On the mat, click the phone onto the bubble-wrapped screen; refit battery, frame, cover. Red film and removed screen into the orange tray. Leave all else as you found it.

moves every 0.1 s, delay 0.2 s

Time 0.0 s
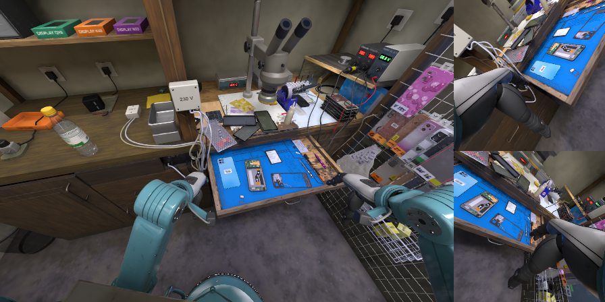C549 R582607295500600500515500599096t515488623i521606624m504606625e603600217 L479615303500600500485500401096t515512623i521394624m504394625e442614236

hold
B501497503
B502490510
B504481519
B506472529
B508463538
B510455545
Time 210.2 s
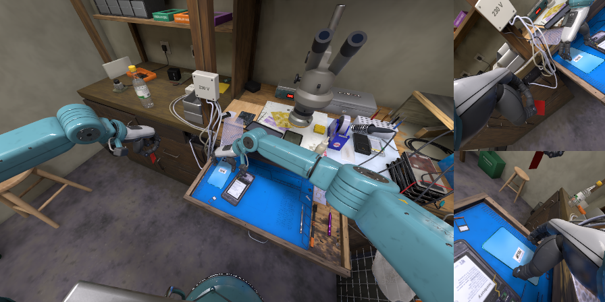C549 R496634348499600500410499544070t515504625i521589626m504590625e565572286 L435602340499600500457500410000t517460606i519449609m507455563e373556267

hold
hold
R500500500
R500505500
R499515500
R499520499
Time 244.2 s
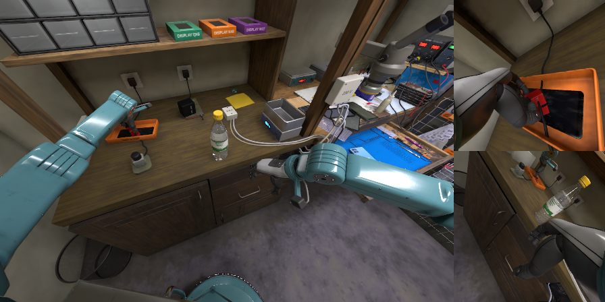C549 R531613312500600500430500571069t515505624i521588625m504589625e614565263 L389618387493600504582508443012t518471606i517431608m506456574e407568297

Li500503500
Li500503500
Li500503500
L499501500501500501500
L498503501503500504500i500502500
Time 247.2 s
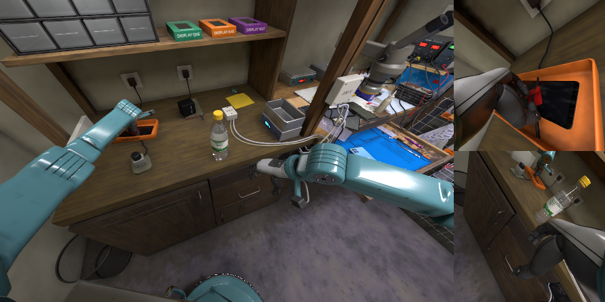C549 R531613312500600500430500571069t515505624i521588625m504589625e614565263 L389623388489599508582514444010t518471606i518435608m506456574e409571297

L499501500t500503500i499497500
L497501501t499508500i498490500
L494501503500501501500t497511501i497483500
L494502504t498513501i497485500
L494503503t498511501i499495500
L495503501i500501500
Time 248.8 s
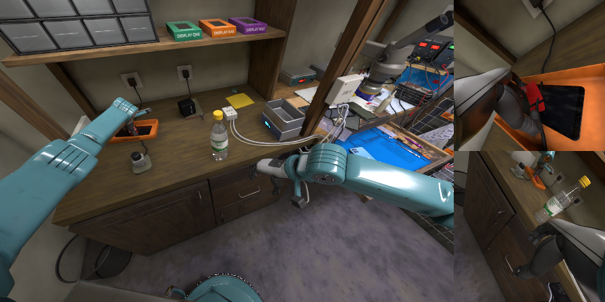C549 R531613312500600500430500571069t515505624i521588625m504589625e614565263 L384623390488599507581514443031t515486607i516422608m506456574e411568299

Lt501500499
hold
hold
L499498500t500501499
L497495499501499500500
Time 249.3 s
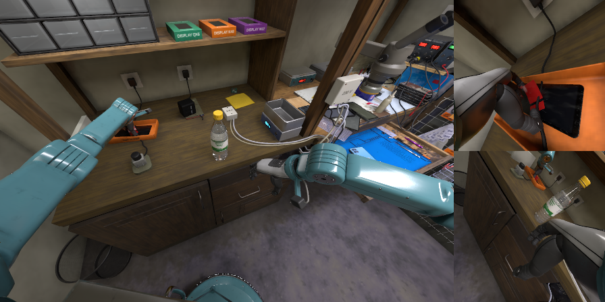C549 R531613313500600500430500571069t515505624i521588625m504589625e614565263 L384623390488599508581514443030t516484607i516422608m506456574e411568299

L492494498
L488493496t499500500
L489489496500501500500
L492484495500503500500
L497479495500505500500
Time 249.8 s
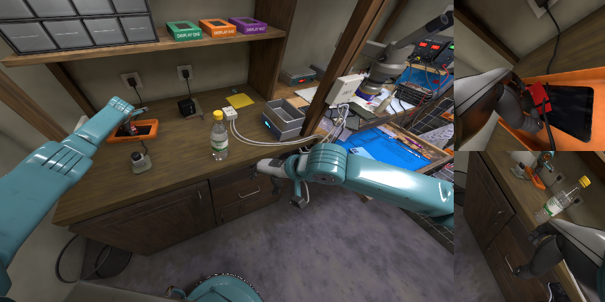C549 R531613312500600500430500571069t515505624i521588625m504589625e614565263 L381620389488599508581514444030t516484607i516422608m506456574e406568297

L501475494500507500500t501500500
L506475491500510499500
L508479489500511499500
L506487492500507500500
hold
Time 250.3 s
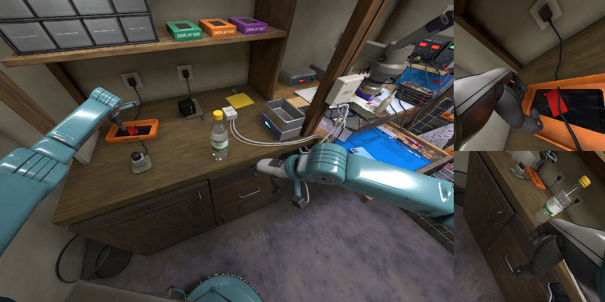C549 R531613312500600500430500571069t515505624i521588625m504589625e614565263 L381608385490599510573515434030t516484607i516422608m506456574e395567290

hold
hold
L505491490498507499500t499503503i499497503
L511481480497514498500t499508510i499492511
L512478473497517497500t499511515i499488517
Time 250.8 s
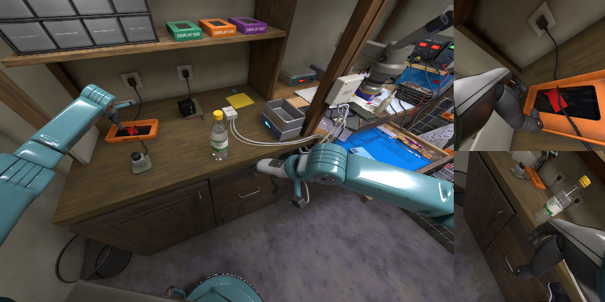C549 R531613312500600500430500571069t515505624i521588625m504589625e614565263 L382606384490599510570514430030t516484607i516422608m506456574e392567287

L513482470498517495500t498514513i500489513
L514488467498517494500t500510507e470483467
L514492464498517494500t502504502i501496501
L514494462498517494500t502502501
L514494461498517493500t500502500
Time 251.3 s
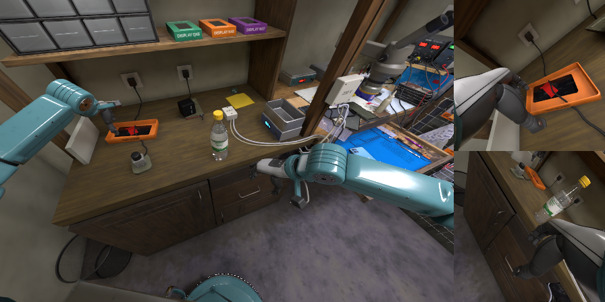C549 R531613313500600500430500571069t515505624i521588625m504589625e614565263 L390597368500600508546508411054t515501624i515406626m506456574e376559271

L514494461498517492500
L514495463498515493500
L510497477498509495500
L504499492
hold
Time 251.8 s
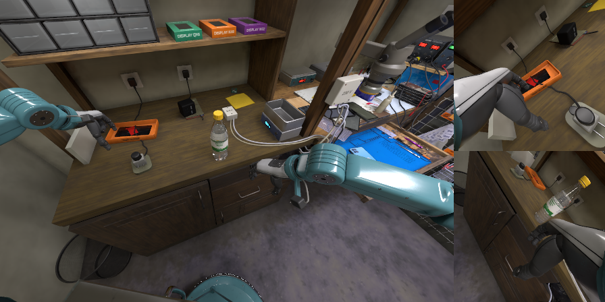C549 R531613313500600500430500571069t515505624i521588625m504589625e614565263 L397594348512599504519502402057t515503624i515404626m506456574e367541255

hold
hold
hold
hold
hold
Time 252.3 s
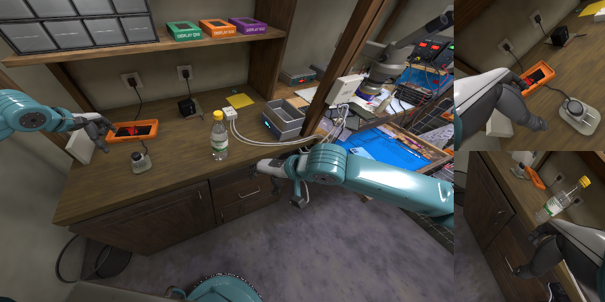C549 R531613313500600500430500571069t515505624i521588625m504589625e614565263 L398594348514599503518500402057t515503624i515404626m506456574e367540255

hold
hold
hold
hold
hold
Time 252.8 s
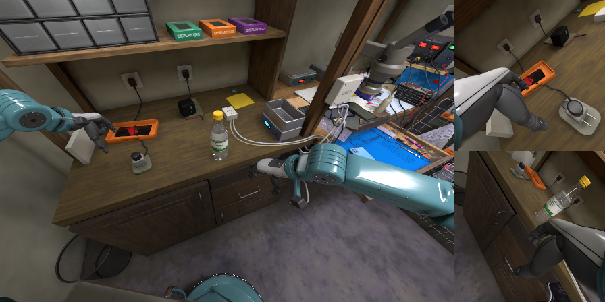C549 R531613313500600500430500571069t515505624i521588625m504589625e614565263 L398594348514599503518500402057t515503624i515404626m506456574e367540255

done
